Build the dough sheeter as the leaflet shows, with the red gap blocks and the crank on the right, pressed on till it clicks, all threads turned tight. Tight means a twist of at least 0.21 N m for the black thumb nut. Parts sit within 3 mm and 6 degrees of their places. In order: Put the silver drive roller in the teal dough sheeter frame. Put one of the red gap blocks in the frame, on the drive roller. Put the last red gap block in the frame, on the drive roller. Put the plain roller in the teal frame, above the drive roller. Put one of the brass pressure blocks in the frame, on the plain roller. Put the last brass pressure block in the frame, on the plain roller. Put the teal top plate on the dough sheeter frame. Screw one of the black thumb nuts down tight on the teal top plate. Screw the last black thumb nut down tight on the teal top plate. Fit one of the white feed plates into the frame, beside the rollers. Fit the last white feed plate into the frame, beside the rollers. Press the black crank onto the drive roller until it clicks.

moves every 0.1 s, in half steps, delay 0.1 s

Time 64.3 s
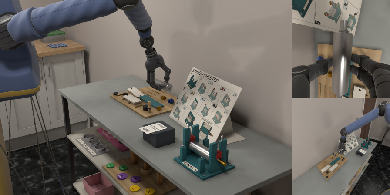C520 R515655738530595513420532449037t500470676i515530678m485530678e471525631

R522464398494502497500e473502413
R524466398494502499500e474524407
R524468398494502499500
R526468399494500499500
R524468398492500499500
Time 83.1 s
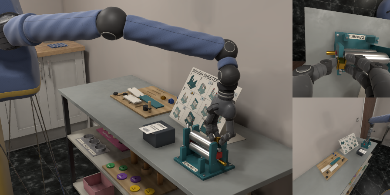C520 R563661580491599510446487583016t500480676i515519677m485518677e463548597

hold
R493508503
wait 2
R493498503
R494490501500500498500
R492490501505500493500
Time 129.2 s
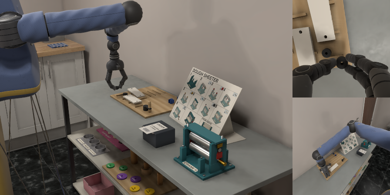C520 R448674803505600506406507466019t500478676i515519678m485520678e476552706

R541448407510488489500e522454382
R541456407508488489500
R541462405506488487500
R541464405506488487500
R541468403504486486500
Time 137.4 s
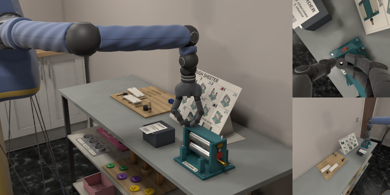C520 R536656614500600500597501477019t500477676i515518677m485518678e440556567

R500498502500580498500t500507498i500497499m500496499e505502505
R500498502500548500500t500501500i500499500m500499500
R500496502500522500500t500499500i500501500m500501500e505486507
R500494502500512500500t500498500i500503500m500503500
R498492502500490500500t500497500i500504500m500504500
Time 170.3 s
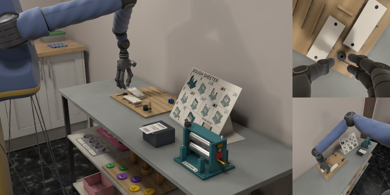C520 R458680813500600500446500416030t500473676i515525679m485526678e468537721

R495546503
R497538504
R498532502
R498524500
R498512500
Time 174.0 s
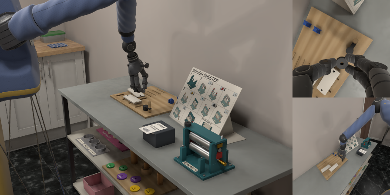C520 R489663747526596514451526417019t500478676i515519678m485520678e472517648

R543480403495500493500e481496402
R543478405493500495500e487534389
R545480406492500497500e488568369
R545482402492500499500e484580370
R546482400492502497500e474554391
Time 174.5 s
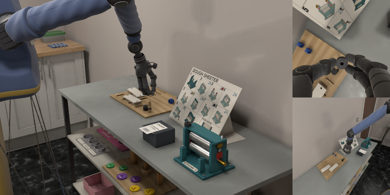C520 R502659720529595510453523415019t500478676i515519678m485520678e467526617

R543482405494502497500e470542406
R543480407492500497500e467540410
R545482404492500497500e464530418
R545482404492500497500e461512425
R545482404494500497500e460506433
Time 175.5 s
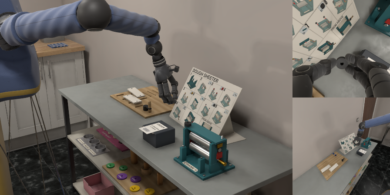C520 R527651667533595500453516413019t500478676i515519678m485520678e447539577

R545484404e468510461
R545484404494500501500
R543484401493500503500
R545486402495500505500
R545488402497500510500e491502491
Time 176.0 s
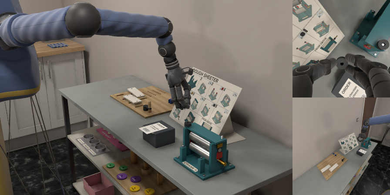C520 R539648640530595497453511412019t500478676i515519678m485520678e440541569

R547488402496500512500e502498502
R547488404496500512500e507500507
R545490404498500512500e512502512
R545490402498500514500e519498521
R545492402500500514500e531498533
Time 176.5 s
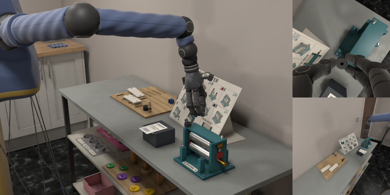C520 R553646611516599496453504412019t500478676i515519678m485520678e441540570

R547496402500500514500e538500542
R547500404500500516500e550506558
R543506407502500516500e558514570
R539510417502500514500
R530516438500500510500
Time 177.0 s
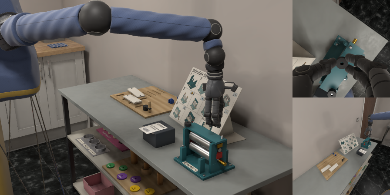C520 R564648588502600499453501412019t500478676i515519678m485520678e453541585

R518520464
R504514484498500502500
R497502495
hold
hold
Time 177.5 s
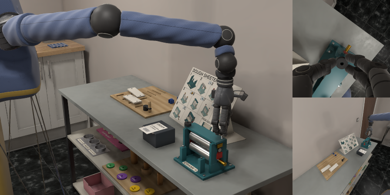C520 R567651582500600499453499412019t500478676i515519678m485520678e458544591

hold
hold
hold
R493496503
R493494503
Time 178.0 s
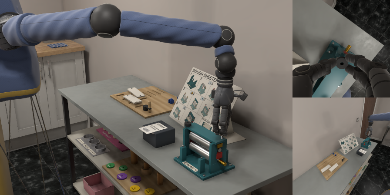C520 R567652583500600499453499412019t500478676i515519678m485520678e458544590

hold
hold
hold
R498502502502500500500
R498504500
R498506500
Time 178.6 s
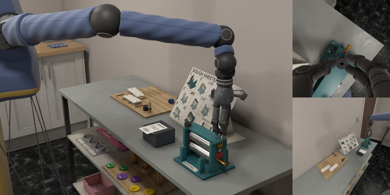C520 R567652583500600500453500412019t500478676i515519678m485520678e458545591

R496506501
R496506501
R496506501
R496506501
R496506501
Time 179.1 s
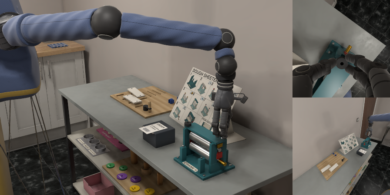C520 R567655583500600500453500412019t500478676i515519678m485520678e459546591

R496502501
hold
R496498501i500495499m500492497
hold
R496498501502506498500t500510496i500494498m500491497
R496498501500542498500t500511496i500493498
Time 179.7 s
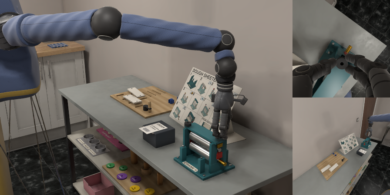C520 R567656583500600500452500412019t500478676i515519678m485520678e458547590

R496498501500580500500m500490497
R498498502500600500500
R498498502500604500500
R496498501500604500500
R496498501500604500500
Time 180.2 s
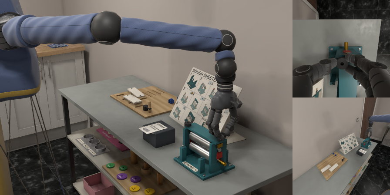C520 R567656582500600500405500470019t500479676i515519678m485520678e459552589

R495498503500604498500
R495498503500604498500e510522512
R495498503500602500500
R497498504500600500500
R497498504500598500500
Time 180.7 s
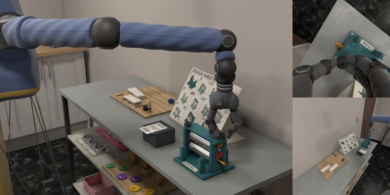C520 R567656582500600500420500561019t500479676i515519678m485520678e458556588

R497498504500596500500e512514516
R497498504500596500500
R499498504498594500500e513506520
R499498504498594498500
R499498504500594498500e513506520
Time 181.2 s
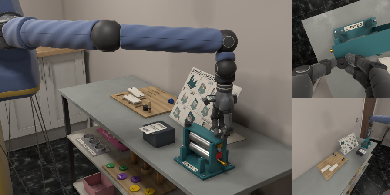C520 R567656582500600499497501600019t500478676i515519678m485520678e458557588

R499498504500594500500
R499498504500596500500e515504523
R499498504500598498500
R500496502498598498500e512508516
R500498502498598500500e515504523
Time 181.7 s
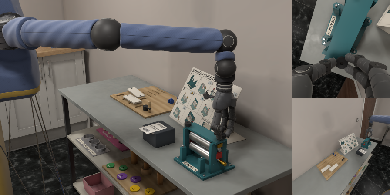C520 R566656582500600500576500565019t500477676i515518678m485519678e458557588

R500498502500600500500
R498498502500600498500m500493498e513508520
R498498502500600498500
R498496502500598498500e510508514
R498498500500598500500
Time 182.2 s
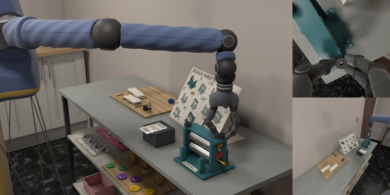C520 R567656583500600500596501471019t500477676i515517678m485519678e459557589

R498498502500598500500e513508520
R498498502498598500500
R498498502498580500500t500506498i500497499m500496499e511504518
R498498502500546500500t500499500i500499500m500499500
R496496501500520498500t500498500i500502500m500501500
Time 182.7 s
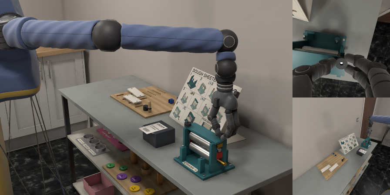C520 R567656583499600500553501415019t500477676i515517678m485519678e459556590

R496494501500512498500t500497500i500503500m500503500e508498513
R496492501500486500500t500497500i500505500m500504500
R495492503500442500500t500497500m500504500
R494494501500412500500i500505500m500504500
R494496499500402500500t500501500i500504500m500503500
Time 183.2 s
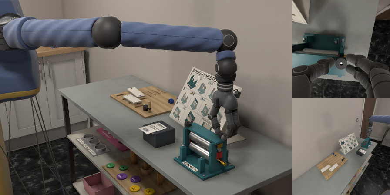C520 R567656582499600500575501434029t500472677i515522678m485524678e459554589

R494496501500400500500t500501500e513492520
R496494501500398500500i500502500
R495494503500398500500m500501500
R496498501500404500500e511494520
R496496501500412500500
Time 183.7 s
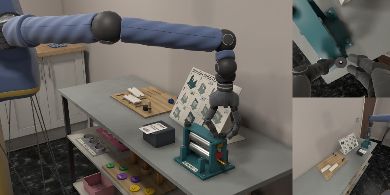C520 R567656582499600500599501512031t500473677i515526678m485526678e459549590

R496494501500410500500
R496496501500404500500
R498494502500398498500
R498494502500396498500
R496496501500396500500
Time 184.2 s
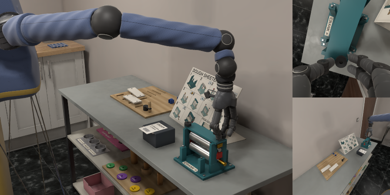C520 R567655582500600500553500585031t500473677i515526678m485526678e458544591

R496496501500394500500e514486526
R496496501500392500500
R498494502498396500500
R498496502498402500500
R498496502500406500500
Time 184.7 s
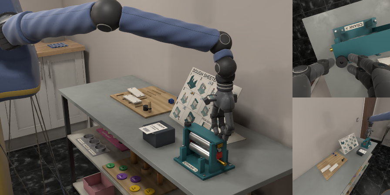C520 R567655582500600499461501592031t500473677i515526678m485526678e459538594

R496496501500406500500
R496496501500406498500
R495496503500406498500
R495494503500406500500
R498494502500404500500
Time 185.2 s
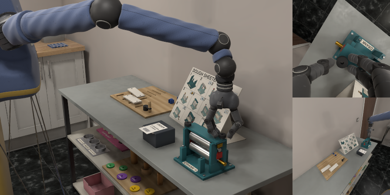C520 R567655582501600500404501528031t500473677i515526678m485526678e458537594

R498496502500404500500
R496496501500406500500
R495496503500406500500
R495496503500404500500
R495498503500404500500
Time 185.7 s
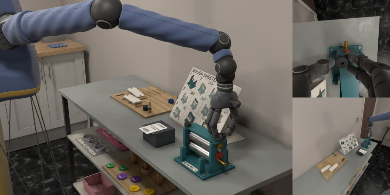C520 R567655583500600501417500444031t500473677i515526678m485526678e459537594

R496498501500406500500
R494498501500406500500
R493498503500414500500t500505500i500495500m500495500
R495498503500452500500e509526507
R496496501500490500500t500505500m500495500
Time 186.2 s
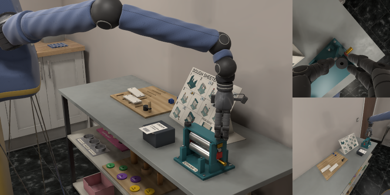C520 R567656583500600500486500401025t500476677i515523678m485523678e459538594

R496496499500504500500t500505500i500495500m500494500
Rt500501500i500495500m500500499
Ri500495500
Rt500504499i500499500m500496499
Rt500509497i500497498m500492498
Ri500496498
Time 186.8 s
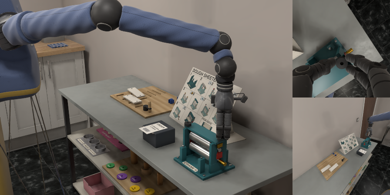C520 R567656583500600501484500401020t500477677i515519678m485521678e459539593

Rt500510497i500495498
Rt500510497m500493498
Ri500495498m500492498
Ri500494498
hold
Rt500510496
R496496501500528500500t500511496
R496496499500570500500m500491497
R496496499500596500500t500511496i500493498
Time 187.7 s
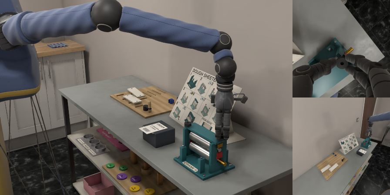C520 R567656583500600501461500408019t500478677i515519678m485521678e459541593

R496496499500604500500t500512495i500492497m500490496
R496496501498606500500
R496496501498606500500
R494496501500606498500t500512496m500490497
R494496501500606498500
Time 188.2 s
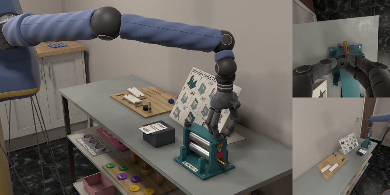C520 R567656582500600500402500480019t500478676i515518678m485520678e458548589

R494494501500606500500
R496496501500604500500
R495496503500604500500
R495496503500602500500
R496496501500600500500e515518521
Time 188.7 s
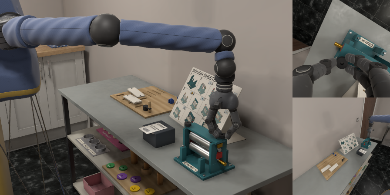C520 R567656582500600500428500569019t500478677i515518678m485520678e458554588

R495496503500600500500
R495496503500600500500
R496496501500600500500
R495496503500600500500
R495496503500598500500e515516521
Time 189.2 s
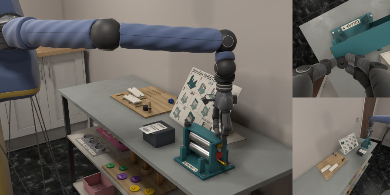C520 R566656582500600500512500599019t500478677i515519678m485520678e458557588

R498496502500596500500e515504523
R497496504500596500500
R497496504500596500500e513510518
R498496502500596500500
R498496502500596500500e513502520
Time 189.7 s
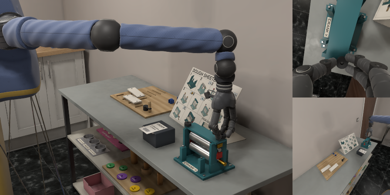C520 R566656582499600500584501554019t500478677i515518678m485520678e458557588

R498496502498596500500
R498496502498594500500e513506520
R498496502500596500500
R498496500500596498500e512510516
R498496500500596498500
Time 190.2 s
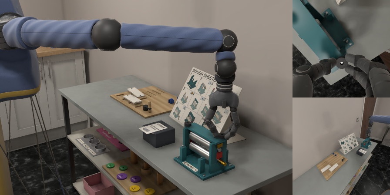C520 R566656583499600500595501469019t500477677i515518677m485519678e458557589

R496496499500596500500e511504518
R496498499500588500500t500509497i500496499m500494498
R496494501498558500500t500502499i500499499m500498499e511502518
R496496499500528500500t500499500i500501500m500501500
R496494499500514500500t500498500i500502500m500502500
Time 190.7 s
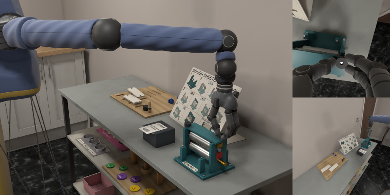C520 R567656582499600501558501418022t500475677i515519677m485520678e459556589

R494492501500500500500t500497500i500504500m500503500e510498516
R494492501498460498500t500496500i500506500m500505500e508490513
R496492501500422498500i500506500
R496494501500404500500t500499499
R496494501500400500500
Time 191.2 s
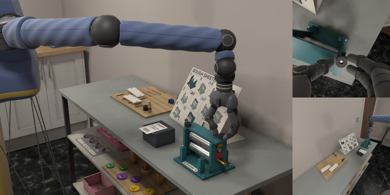C520 R566655582500600500588501452031t500471677i515525678m485525678e458553589

R496496501500398500500m500501500e513494520
R494496501500398500500
R496496501500402500500
R496498501500408500500e513492522
R496496501500412500500
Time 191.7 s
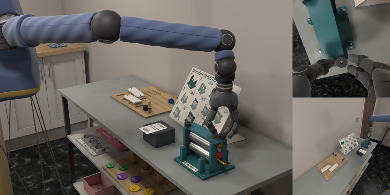C520 R566655582499600500592501540031t500472676i515526678m485526678e458548590

R496494501500408500500
R498494502500402500500
R498496502498396500500
R495496503500396498500
R496494501500394500500
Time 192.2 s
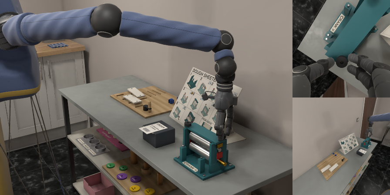C520 R567655582500600500524500597031t500472676i515526678m485526678e458543591

R496496499500392500500
R497494504500396500500e510486524
R495496503500402500500
R497494504500404500500
R496496501500406500500
